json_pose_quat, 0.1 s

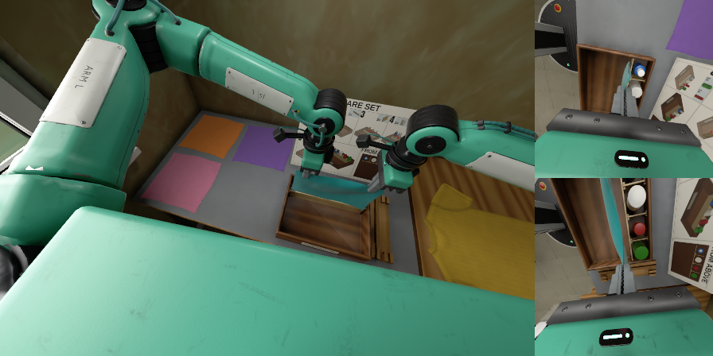R 424 -229 218, 0 1 -100, 100 -7 0, 2. L 435 -42 219, -1 1 -100, 100 -8 -1, 2. Base. Head 12 57. Camera 123 11 655, 53 11 -84, 20 -98 0
{"right": {"position": [0.424, -0.229, 0.218], "rotation": [0.003, -0.730, -0.683, -0.001], "gripper": 0.002}, "left": {"position": [0.435, -0.042, 0.219], "rotation": [0.005, -0.733, -0.680, 0.001], "gripper": 0.002}, "base": [0.000, 0.000, 0.000], "head": [0.202, 1.001]}

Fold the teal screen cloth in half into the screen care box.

{"right": {"position": [0.428, -0.239, 0.209], "rotation": [0.002, -0.730, -0.683, 0.000], "gripper": 0.000}, "left": {"position": [0.439, -0.052, 0.209], "rotation": [0.003, -0.734, -0.680, 0.001], "gripper": 0.001}, "base": [0.000, 0.000, -0.001], "head": [0.201, 1.001]}
